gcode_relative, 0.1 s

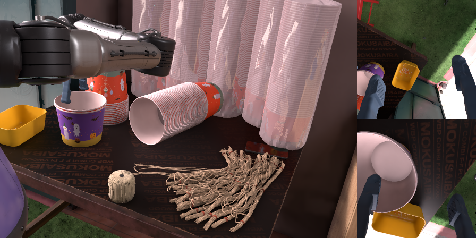R 531 -350 208, 3 0 -100, -82 57 -3, 100. L 444 -29 446, 0 0 -100, 0 100 0, 100. Camera -610 -257 659, 84 -33 -42, -33 -94 8

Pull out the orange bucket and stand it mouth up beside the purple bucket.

T1 G91 G1 X3.1 Y4.6 Z1.6 A-1.0 B-0.4 C1.2 S100.0
